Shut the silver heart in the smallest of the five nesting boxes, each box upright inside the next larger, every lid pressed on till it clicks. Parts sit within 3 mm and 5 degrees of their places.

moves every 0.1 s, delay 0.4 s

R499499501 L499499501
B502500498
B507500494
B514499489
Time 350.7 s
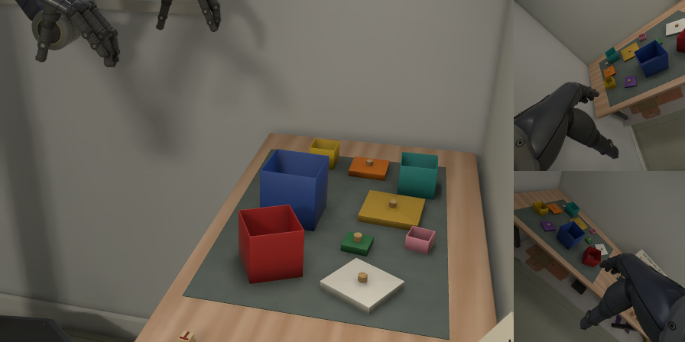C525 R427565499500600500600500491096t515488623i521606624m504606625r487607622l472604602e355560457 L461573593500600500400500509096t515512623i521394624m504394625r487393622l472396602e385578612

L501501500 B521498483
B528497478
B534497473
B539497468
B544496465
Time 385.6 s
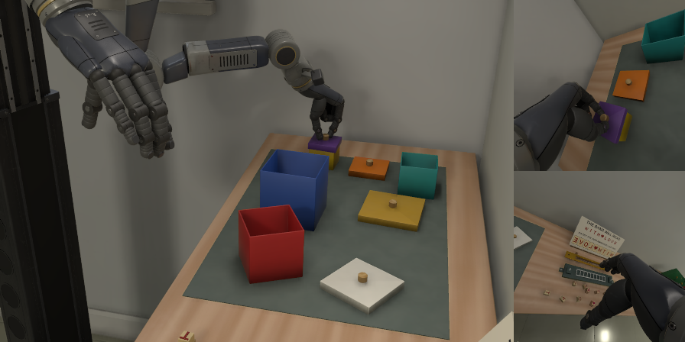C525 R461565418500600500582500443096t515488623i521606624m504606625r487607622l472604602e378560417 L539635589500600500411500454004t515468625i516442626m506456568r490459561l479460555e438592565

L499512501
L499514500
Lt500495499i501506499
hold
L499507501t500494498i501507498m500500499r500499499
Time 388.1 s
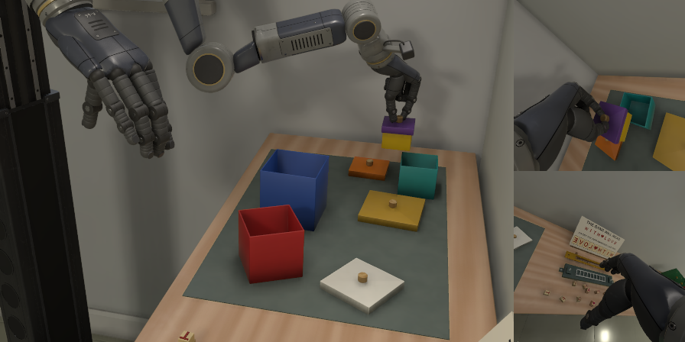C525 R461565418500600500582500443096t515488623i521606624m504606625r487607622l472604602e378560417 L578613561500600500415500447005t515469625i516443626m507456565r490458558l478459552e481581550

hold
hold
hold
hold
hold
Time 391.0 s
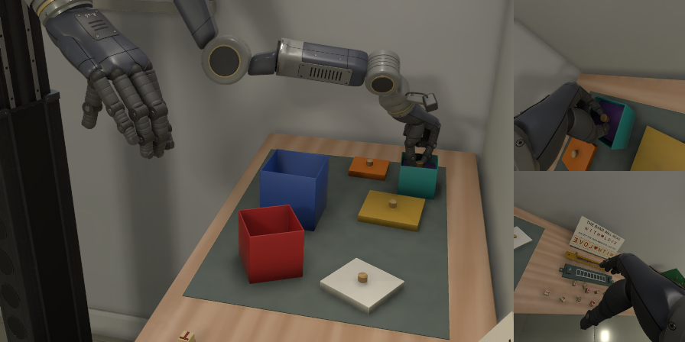C525 R461565418500600500582500443096t515488623i521606624m504606625r487607622l472604602e378560417 L585636556501600499416500445013t515475625i515437626m507456565r490458558l478459553e484580551

L499494501t500499500m500498503r500500502l501501502
L498487502500501500500r500500502l501501503
L493482507500504500500m500500501
L486481514500508500500
L478489523500513500500
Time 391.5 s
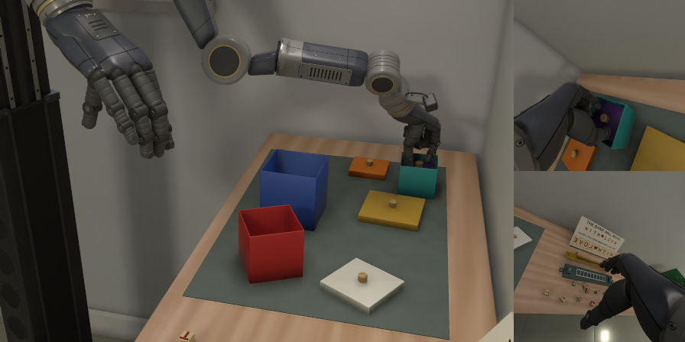C525 R461565418500600500582500443096t515488623i521606624m504606625r487607622l472604602e378560417 L585635556501600499416500445022t515479625i515427626m507457573r490460565l478461557e484580551

L472501530500516500500
L470510533500517500500
L471515532500518500500
L474519528500516500500
L478521523501513500500
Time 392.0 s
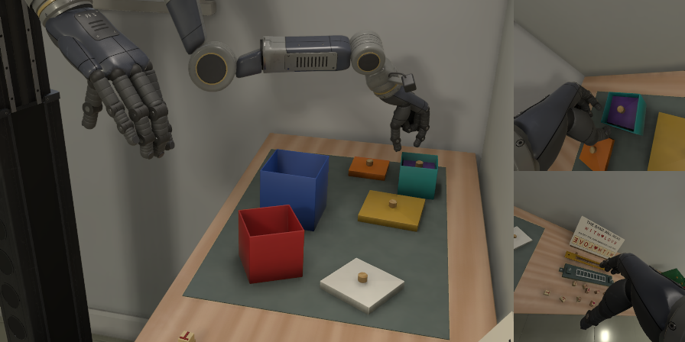C525 R461565418500600500582500443096t515488623i521606624m504606625r487607622l472604602e378560417 L576630565501600499408500462021t515478625i515428626m507457574r490460566l479461559e473586556

L486518515501509500500
L493513508
L497507503500501501500
hold
hold
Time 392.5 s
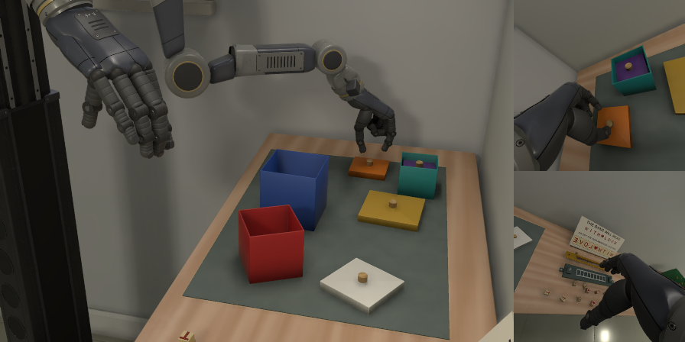C525 R461564418500600500582500443096t515488623i521606624m504606625r487607622l472604602e378560417 L564640579501600500401501487021t515478625i515428626m507457574r490460566l479461559e462590562

hold
L500504499t500494500i500506500
L501509498
L500511499t500494500i500507500
L500509500t500495500i500507500
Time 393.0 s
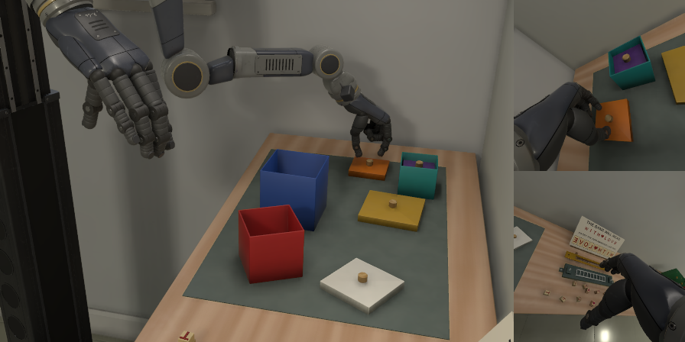C525 R461565418500600500582500443096t515488623i521606624m504606625r487607622l472604602e378560417 L563641579500600500401500488021t515478625i515428626m507457574r490460566l479461559e462590562

L499506501t500495500i501507500
Lt500495500i501507500
Lt500499500i501507500
Li501508499
Lt500498499
